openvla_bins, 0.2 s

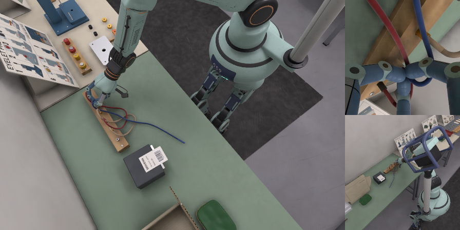R -334 -55 923, -59 67 45, -52 11 -85, 1, tips 0 -4 131, 10 6 133, -7 6 133. Base. Camera 856, -4 -40 -91

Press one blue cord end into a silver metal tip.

128 128 128 128 128 128 15 128 128 128 128 128 128 128 128 128 128 128 128
